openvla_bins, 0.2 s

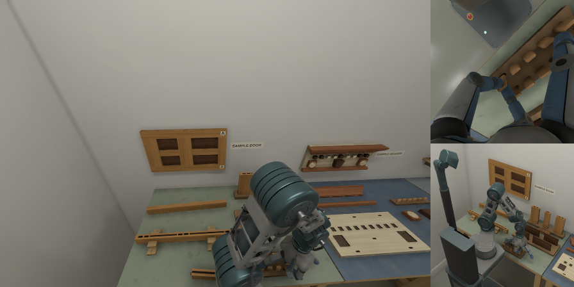R 298 491 584, 0 86 52, -6 -52 86, 0, tips 0 -11 155, 114 0 146, 0 9 157, -114 0 146. Base. Camera 785, 0 -86 -52

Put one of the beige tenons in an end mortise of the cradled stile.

118 110 119 129 128 128 0 128 128 129 125 128 130 128 128 128 131 128 130 128 128 128
